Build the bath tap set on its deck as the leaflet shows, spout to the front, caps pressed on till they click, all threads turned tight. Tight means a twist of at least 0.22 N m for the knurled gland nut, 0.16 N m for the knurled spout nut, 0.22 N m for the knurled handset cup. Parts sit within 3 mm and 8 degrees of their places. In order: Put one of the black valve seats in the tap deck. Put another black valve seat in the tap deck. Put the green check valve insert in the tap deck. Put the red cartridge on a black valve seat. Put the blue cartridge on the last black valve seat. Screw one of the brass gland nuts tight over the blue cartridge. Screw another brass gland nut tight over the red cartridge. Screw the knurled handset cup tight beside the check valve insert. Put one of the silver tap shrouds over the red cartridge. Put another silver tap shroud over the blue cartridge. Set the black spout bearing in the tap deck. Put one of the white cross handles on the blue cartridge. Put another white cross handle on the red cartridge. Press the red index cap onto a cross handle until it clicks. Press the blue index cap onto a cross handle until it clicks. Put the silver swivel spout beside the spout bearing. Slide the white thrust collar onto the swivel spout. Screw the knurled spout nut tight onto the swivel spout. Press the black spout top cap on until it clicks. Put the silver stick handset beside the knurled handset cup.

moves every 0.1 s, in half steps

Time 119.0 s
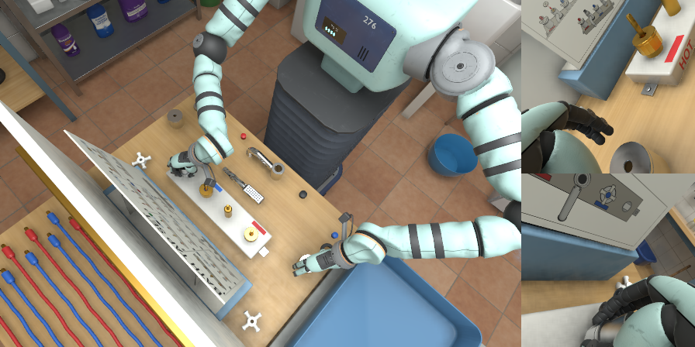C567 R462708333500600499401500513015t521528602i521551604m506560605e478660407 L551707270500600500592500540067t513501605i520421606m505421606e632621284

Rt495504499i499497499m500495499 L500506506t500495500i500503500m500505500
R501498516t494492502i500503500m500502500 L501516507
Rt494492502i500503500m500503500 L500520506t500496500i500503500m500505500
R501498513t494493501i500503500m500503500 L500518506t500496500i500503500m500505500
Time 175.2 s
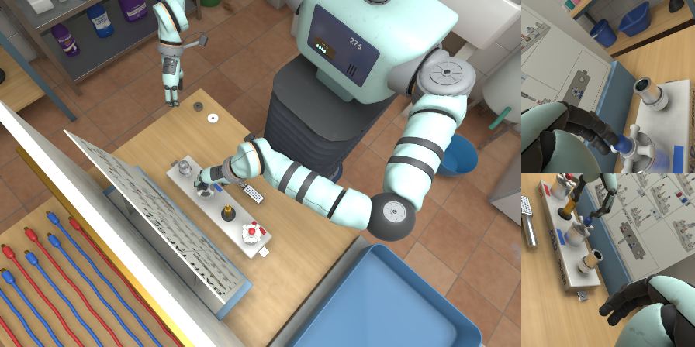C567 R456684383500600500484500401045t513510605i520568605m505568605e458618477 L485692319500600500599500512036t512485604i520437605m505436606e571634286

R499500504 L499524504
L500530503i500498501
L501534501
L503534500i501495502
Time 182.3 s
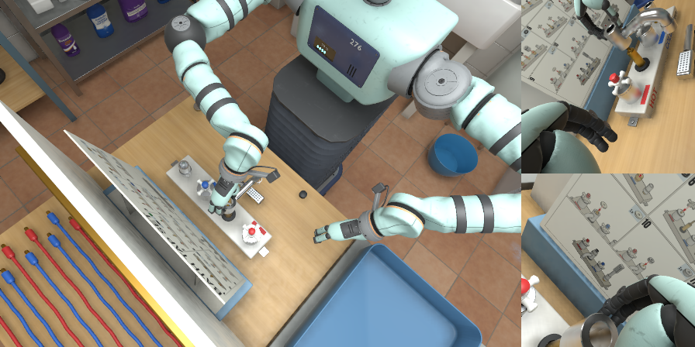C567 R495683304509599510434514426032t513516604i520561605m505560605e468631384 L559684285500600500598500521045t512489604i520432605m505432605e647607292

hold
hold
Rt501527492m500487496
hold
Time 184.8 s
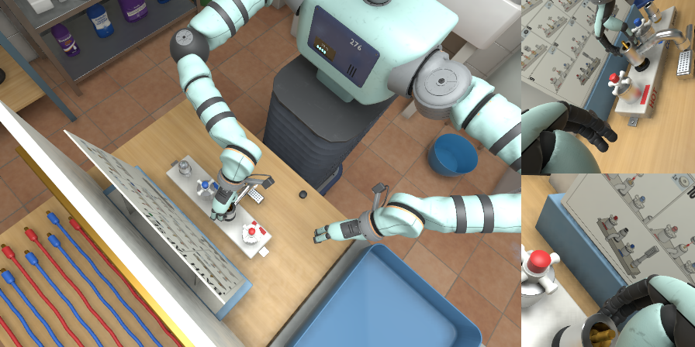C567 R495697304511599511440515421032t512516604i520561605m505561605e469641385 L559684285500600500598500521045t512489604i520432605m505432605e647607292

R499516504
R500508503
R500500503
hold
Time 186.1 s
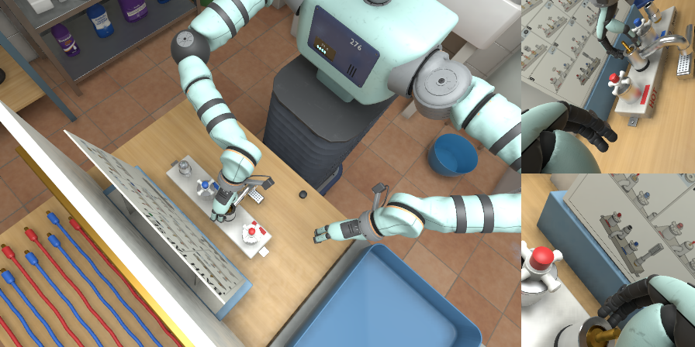C567 R495697304511599511440515421042t512511605i520566605m505565606e469641385 L559684285500600500598500521045t512489604i520432605m505432605e647607292

R499442504t501497500m500504500
R500432503t501500500
R500442503
R500462503t500502500
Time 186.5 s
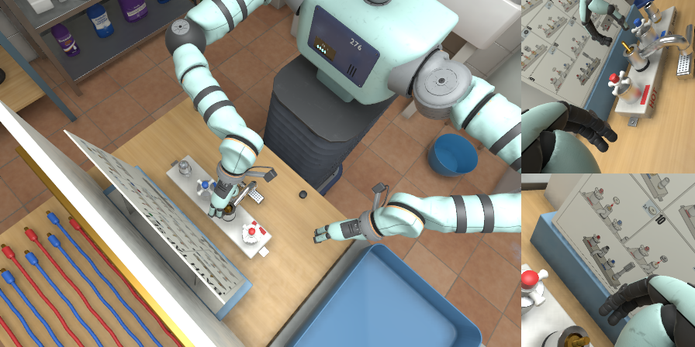C567 R495685304511599511440515421046t512509605i520568605m505568606e468634385 L559684285500600500598500521045t512489604i520432605m505432605e647607292

R500482503
R500494503t500501500
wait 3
Rt500498500i499503500m500496498
Rt500492501i497510501m499484490
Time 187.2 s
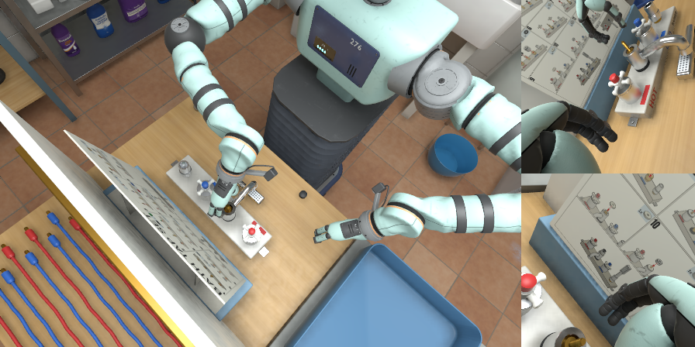C567 R495684304511599511440515421045t512510605i520568605m505568605e467633385 L559684285500600500598500521045t512489604i520432605m505432605e647607292

Rt500484500i494517500m499473476
Rt500482498i494517498m500473464
Rt500486498m501485469
Ri498505498m501494480
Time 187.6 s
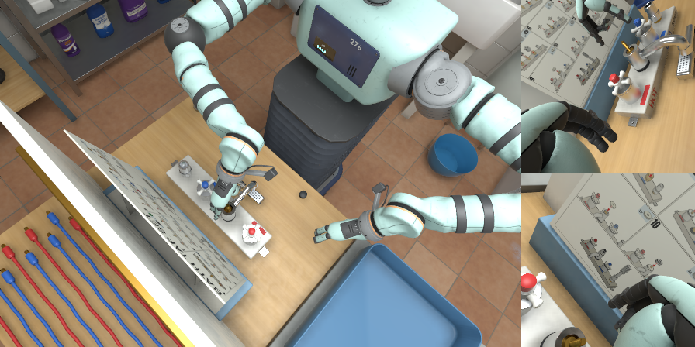C567 R495684304511599511440516421056t512493604i514586605m505538571e467633385 L559684285500600500598500521045t512489604i520432605m505432605e647607292

hold
hold
Rm500500498
R499498507t500507502i499497501
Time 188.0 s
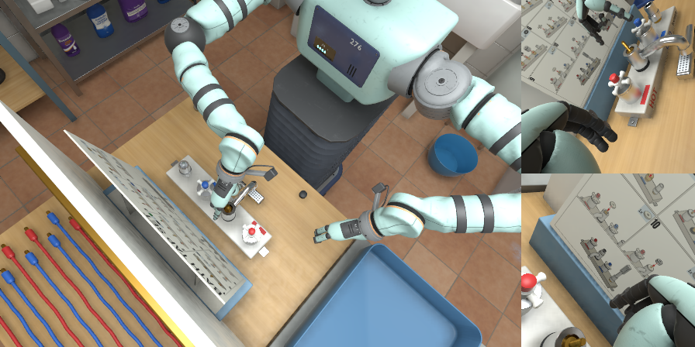C567 R495684304511599511440516421060t512489603i513587605m505536563e467633385 L559684285500600500598500521045t512489604i520432605m505432605e647607292

R496500521t500511499i499492498
R493506538t500514494i499488492
R488512564499496501500t500512489i500489489
R482516586497492503500t501510488i501491488
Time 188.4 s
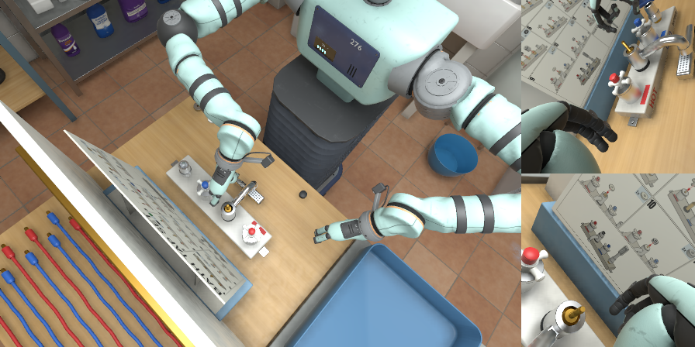C567 R493686314509599510442514420036t512505597i513572597m505537562e462634391 L559684285500600500598500521045t512489604i520432605m505432605e647607292

R481518596496490501500t501504497i501499500
R482522600496488501500t501508499i501492499m500500498
R482524600497486503500t500502497i500498497m500500501
R481524599497486503500t500504499i500494497m500500499
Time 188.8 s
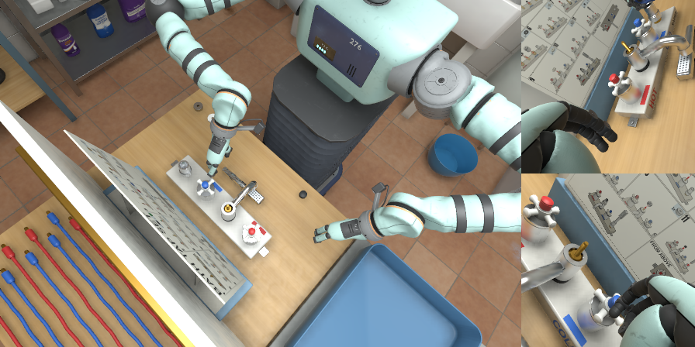C567 R489691336507599508449510414027t514512593i513566593m505537562e453637411 L559684285500600500598500521045t512489604i520432605m505432605e647607292

R481526599497484503500t500509498i501492497m500500498
R481526599497484503500t500499499i500501499m500500501
R481528599497484503500t500497498
R482530598494484503500i499506499m500500502
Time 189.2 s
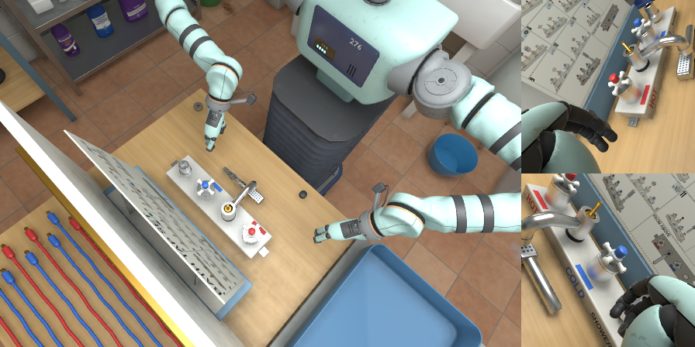C567 R484697357503600505460506408026t513512591i514566592m505536562e448639434 L559684285500600500598500521045t512489604i520432605m505432605e647607292

R482532595494486503500
R482534595497486503500
R482538595497488503500
R482540589496490501500
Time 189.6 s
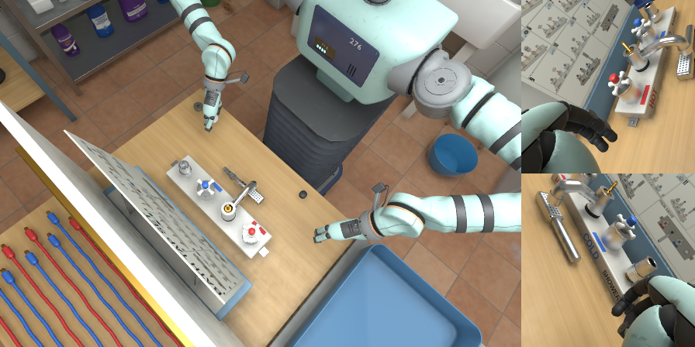C567 R481705377501600501469501405029t513511591i513568591m505537562e451637459 L559684285500600500598500521045t512489604i520432605m505432605e647607292

R485544578499490501500
R488544561499492501500
R490536538e509500520
R496528521
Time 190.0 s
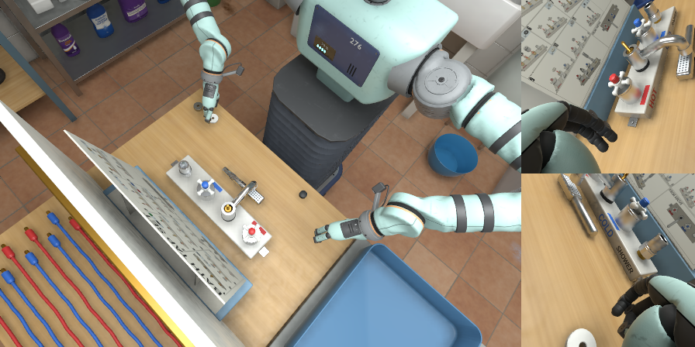C567 R478714388500600500474500403029t513511591i513568591m505537562e455635470 L559684285500600500598500521045t512489604i520432605m505432605e647607292

R499516510500500500500
R500504503
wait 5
R499500501
hold
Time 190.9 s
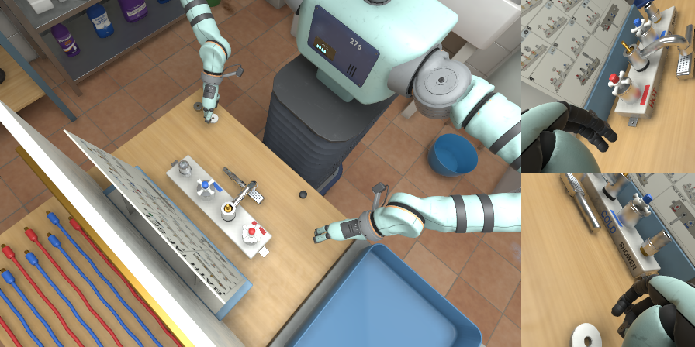C567 R478715389500600500474500403029t513511591i513568591m505537562e455636471 L559684285500600500598500521045t512489604i520432605m505432605e647607292

hold
hold
R500514503
R500530503
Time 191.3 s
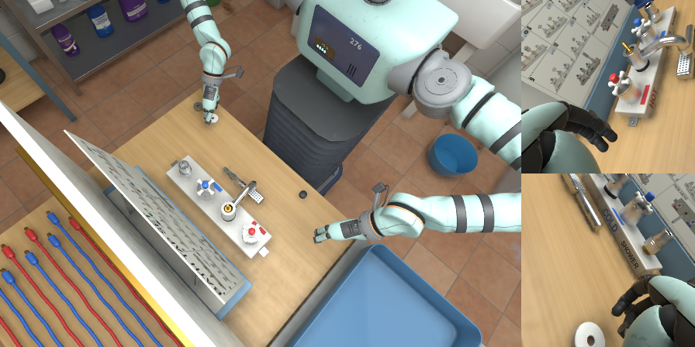C567 R478718388500600500474500403029t513511591i513568591m505537562e455637470 L559684285500600500598500521045t512489604i520432605m505432605e647607292

R497534503
R499530504
R500522503
R500514503
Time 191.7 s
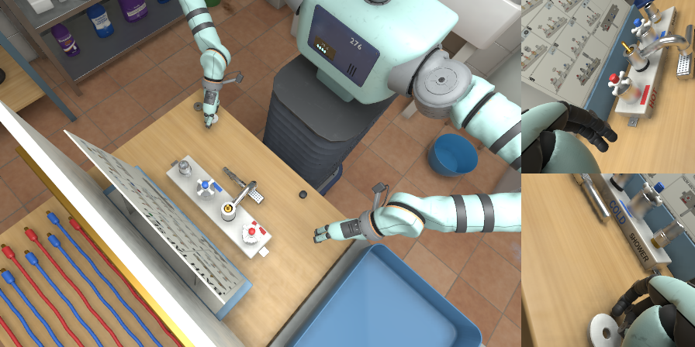C567 R478723389500600500474500403029t513511591i513568591m505537562e456641470 L559684285500600500598500521045t512489604i520432605m505432605e647607292

R500512503
Rt499500500
hold
Rt500499500i500500501
Rt501503500i500498501
Rt501505500i500495501
hold
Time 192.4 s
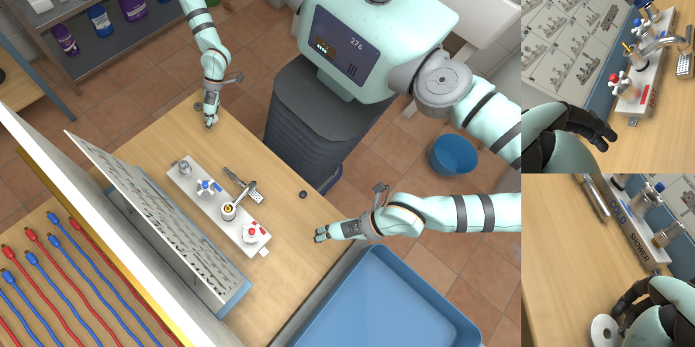C567 R478723388500600500474500403027t513512590i513567591m505537562e456642470 L559684285500600500598500521045t512489604i520432605m505432605e647607291

Rt501505500
Ri500495501
Rt501504500
Ri500495501
Rt501503500
Rt500498501i500495501
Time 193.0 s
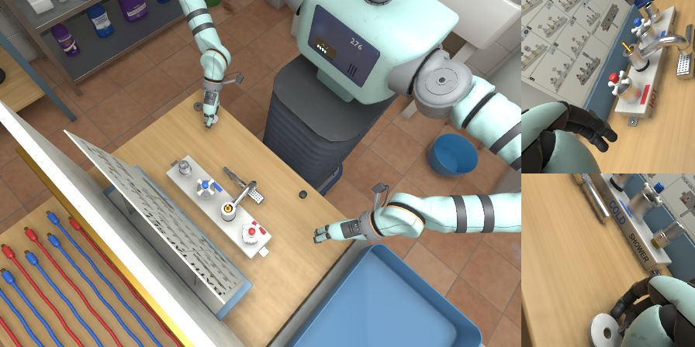C567 R478723388500600500474500403022t513515590i514563591m505537562e456642470 L559684285500600500598500521045t512489604i520432605m505432605e647607291

hold
hold
Rt500498501i500500501
Rt500502500i500498500m500500499
Rt501506499i501494499m500500497
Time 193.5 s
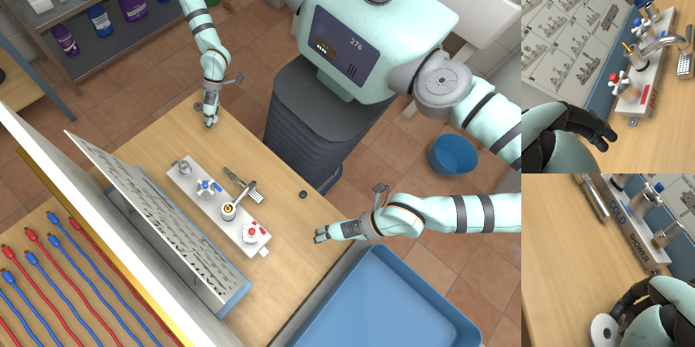C567 R478723388500600500474500403021t513516590i514562590m505537562e456642470 L559684285500600500598500521045t512489604i520432605m505432605e647607291

R500508506t501508499i501491498
R499500504m500500497
R499490504t501508499i501491499m500500497
R499482504t501509498i501491498
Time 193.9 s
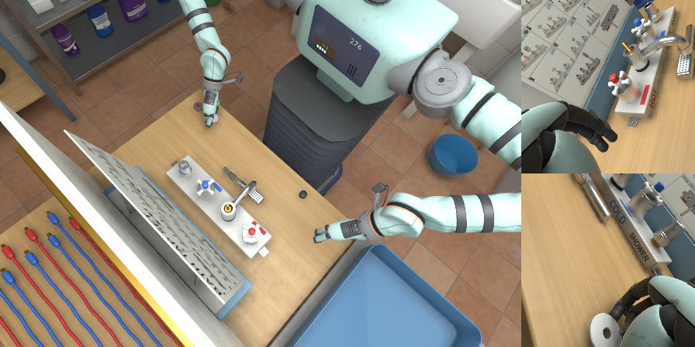C567 R478722388500600500474500403019t513517590i514560591m505537559e456641470 L559684285500600500598500521045t512489604i520432605m505432605e647607291

R501476501
R503470494t501510497i502491497m500500497
R503464480
R508456455500498500500
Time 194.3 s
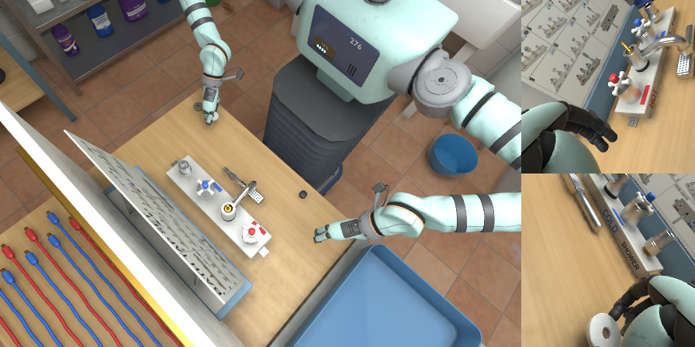C567 R478716386500600500474500403018t514517591i515560591m505537556e455638469 L559684285500600500598500521045t512489604i520432605m505432605e647607292

R514450432500496500500m500500498
R517448418500494500500e473504417
R517450412500492500500e476502405
R518454411500492500500m500501499e480502401
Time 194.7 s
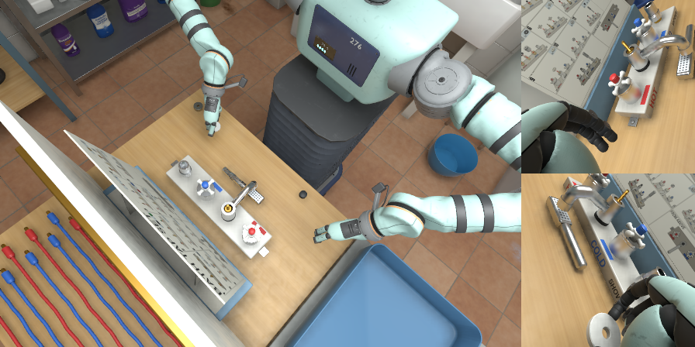C567 R482705369500600501478501402018t514517591i515560591m505537554e450638453 L559684285500600500598500521045t512489604i520432605m505432605e647607291

R518456411499494499500e487502400
R518458411497494500500e493498400
R519458409497492500500
R519460409500492500500
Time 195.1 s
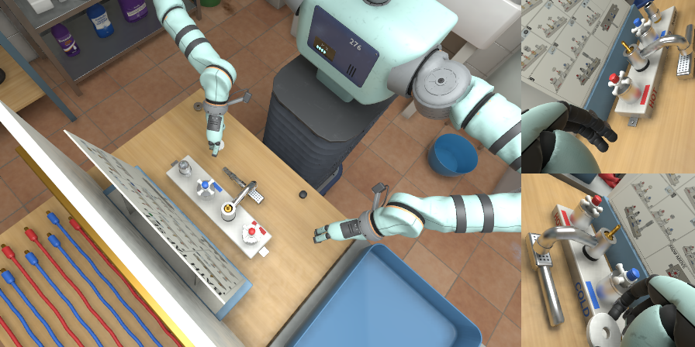C567 R486696348500600500484500401019t514517591i515560591m505538553e448637432 L559684285500600500598500521045t512489604i520432605m505432605e647607292

R518462408500492500500
R518464408497492500500
R518464408497492500500
R519468407497492500500
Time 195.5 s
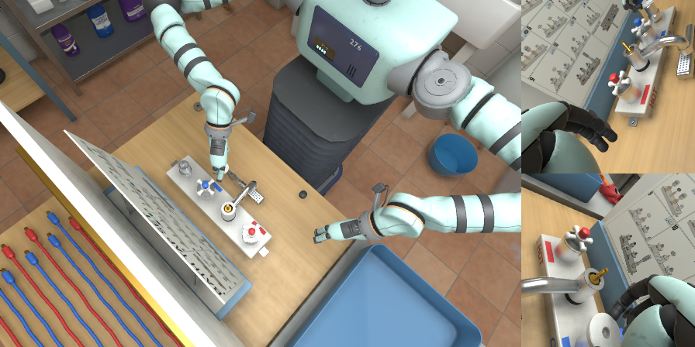C567 R490688327500600501490501401019t514517591i515560591m505538553e451634413 L559684285500600500598500521045t512489604i520432605m505432605e647607292

R519472407497494500500
R515480416499496501500
R514490429
R508504455497498500500
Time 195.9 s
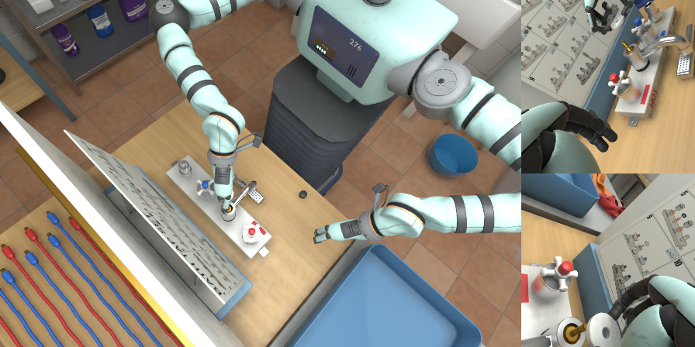C567 R494684307500600501493501400019t514517591i515560591m505538553e459633396 L559684285500600500598500521045t512489604i520432605m505432605e647607292

R503514480
R500512494
hold
hold
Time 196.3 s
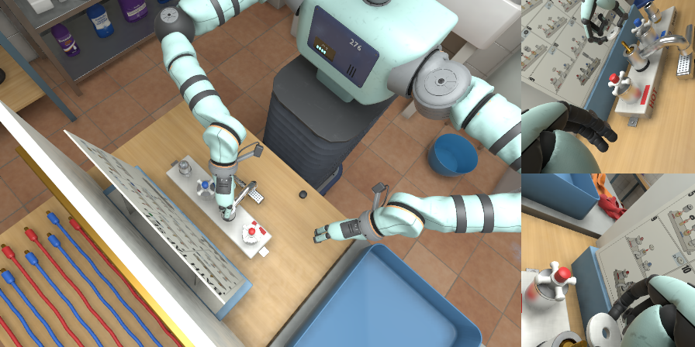C567 R495686304500600500494500400019t514517591i515560591m505538553e461634394 L559684285500600500598500521045t512489604i520432605m505432605e647607292

hold
R499512504501500499500
R497524506
R499528507
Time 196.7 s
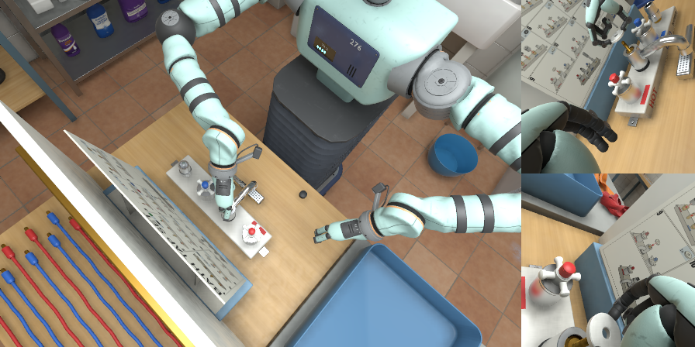C567 R494690304500600501494501400019t514517591i515560591m505538553e461636394 L559684285500600500598500521045t512489604i520432605m505432605e647607292

R499526504499500499500
R500520503
R500510503
R500504503
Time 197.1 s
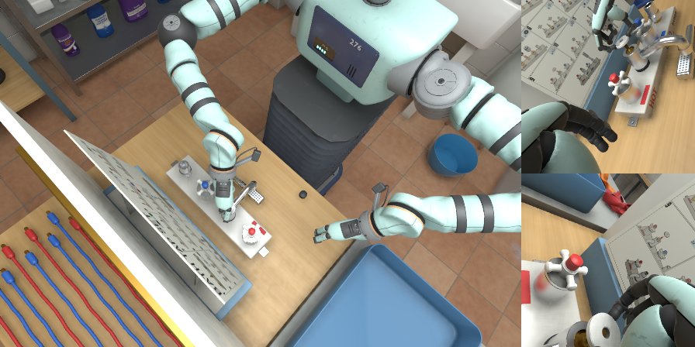C567 R494694304501600500494500400019t514517591i515560591m505538553e461639394 L559684285500600500598500521045t512489604i520432605m505432605e647607292

hold
hold
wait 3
R500496506
hold
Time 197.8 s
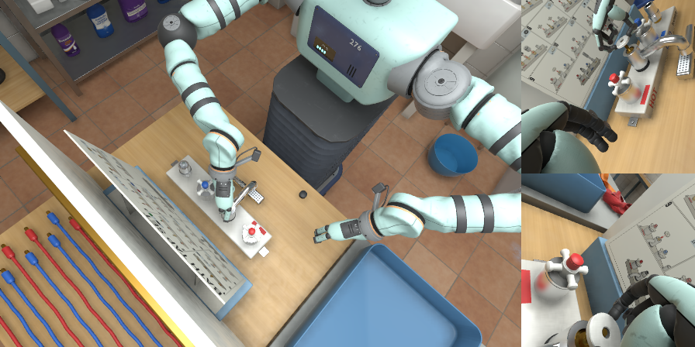C567 R494694305501600500494500400019t514517591i515560591m505538553e461639395 L559684285500600500598500521045t512489604i520432605m505432605e647607292

hold
R500498503
hold
R500500503
R500508503
